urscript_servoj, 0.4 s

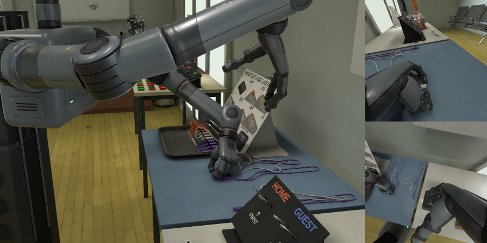R joints 80 49 -44 57 -88 107 -152, 588 -137 386, -62 24 -75, 78 15 -61, 96, tips 17 -13 122, 29 106 123, 6 107 125, -18 107 121. L joints 38 60 -64 72 -57 59 124, 477 193 -1, -44 -16 -88, -47 88 8, 10, tips 17 -28 107, 26 -65 109, 6 -44 74, -13 -40 66. Torso joints 654. Base. Camera 597 -975 558, -18 94 -30, 98 18 -1
servoj([1.3949, 0.8549, -0.7635, 0.9903, -1.5395, 1.8723, -2.6499]) # right
rq_move(0) # right
set_thumb([0.017, -0.013, 0.122]) # right
set_index([0.029, 0.106, 0.123]) # right
set_middle([0.006, 0.107, 0.125]) # right
set_ring([-0.018, 0.107, 0.121]) # right
servoj([0.6561, 1.0432, -1.1201, 1.2643, -0.9925, 1.0374, 2.1565]) # left
rq_move(228) # left
set_thumb([0.017, -0.028, 0.107]) # left
set_index([0.026, -0.065, 0.109]) # left
set_middle([0.006, -0.044, 0.074]) # left
set_ring([-0.013, -0.040, 0.066]) # left
set_torso([0.654])
set_base([0.000, 0.000, 0.0000])

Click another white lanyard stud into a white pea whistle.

servoj([1.3958, 0.8537, -0.7641, 0.9873, -1.5399, 1.8726, -2.6512]) # right
set_index([0.029, 0.106, 0.124]) # right
servoj([0.6612, 1.0386, -1.1236, 1.2600, -0.9953, 1.0406, 2.1616]) # left
rq_move(227) # left
set_thumb([0.018, -0.028, 0.107]) # left
set_index([0.025, -0.065, 0.109]) # left
set_middle([0.006, -0.044, 0.075]) # left
set_ring([-0.013, -0.040, 0.067]) # left
set_base([0.000, 0.000, -0.0005])
